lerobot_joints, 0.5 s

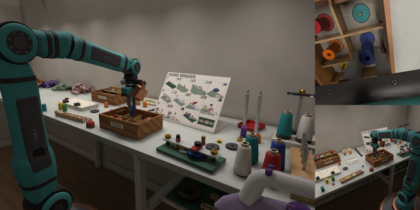R joints -24 -7 114 0 74 93, 526 205 899, -1 0 -100, 93 36 -1, 25. Base. Camera 62 -814 1220, 51 82 -26, 85 -53 -1
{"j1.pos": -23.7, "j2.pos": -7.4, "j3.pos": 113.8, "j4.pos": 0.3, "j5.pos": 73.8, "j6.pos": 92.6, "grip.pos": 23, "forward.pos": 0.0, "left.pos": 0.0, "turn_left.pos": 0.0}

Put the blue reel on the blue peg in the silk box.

{"j1.pos": -23.7, "j2.pos": -6.5, "j3.pos": 117.2, "j4.pos": 0.3, "j5.pos": 69.4, "j6.pos": 92.6, "grip.pos": 0, "forward.pos": 0.0, "left.pos": -0.2, "turn_left.pos": 0.0}
